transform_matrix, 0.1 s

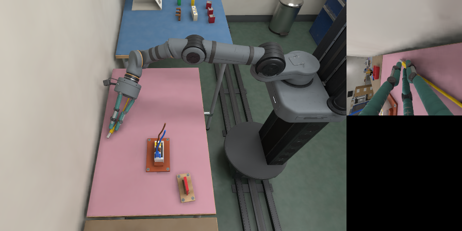R 831 190 20, 36 79 -50, 68 -59 -43, 16. Base. Camera 594 672 811, -1 -56 -83, -100 2 0
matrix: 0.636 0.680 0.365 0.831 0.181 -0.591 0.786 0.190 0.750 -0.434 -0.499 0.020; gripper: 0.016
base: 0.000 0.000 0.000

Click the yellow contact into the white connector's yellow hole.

matrix: 0.639 0.680 0.360 0.830 0.184 -0.589 0.787 0.191 0.747 -0.436 -0.501 0.017; gripper: 0.000
